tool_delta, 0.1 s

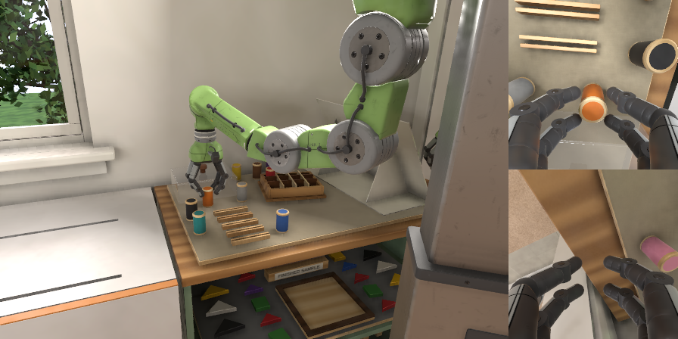R 633 413 1167, -13 96 26, -99 -14 1, 24, tips 18 -20 147, 18 20 147, -18 20 147, -18 -20 147. L -134 426 969, 0 100 -1, -91 -1 -41, 28, tips 19 22 147, 18 -22 146, -18 -22 147, -18 22 147. Base. Camera 494, 0 35 94, 100 -1 0

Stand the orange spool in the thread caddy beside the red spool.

R500500500500500500499t500500499i500500500m500500500r500500500 L500501501500500500491t500495500i500504500m500505500r500495500 B500500500
